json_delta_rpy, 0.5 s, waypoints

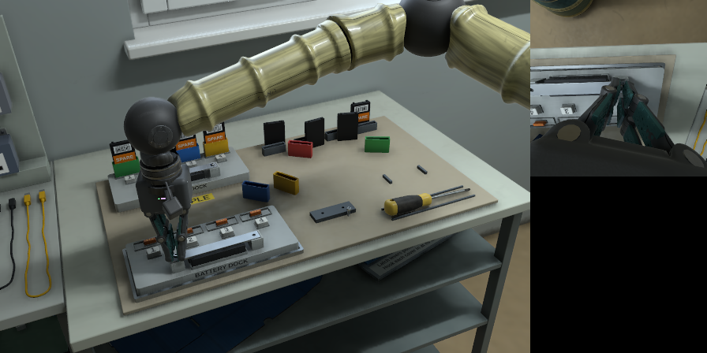R 741 181 77, 0 0 -100, 61 79 0, 7. Base. Camera 71 503 667, 66 -52 -54, -64 -76 -5

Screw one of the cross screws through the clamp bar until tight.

{"arm": {"position": {"x": -10.8, "y": -4.9, "z": -0.4}, "rotation": {"roll": -0.2, "pitch": -0.1, "yaw": -59.5}, "grip": 0.00}}
